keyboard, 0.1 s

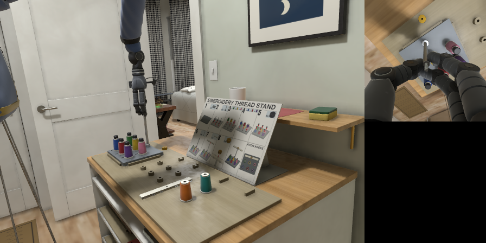R -213 205 1236, 0 100 -1, -6 -1 -100, 0, tips 0 -11 176, 15 12 178, -15 0 173. Camera 422, -2 21 98, 100 8 0

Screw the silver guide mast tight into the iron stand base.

> d1 r1 w2 e11
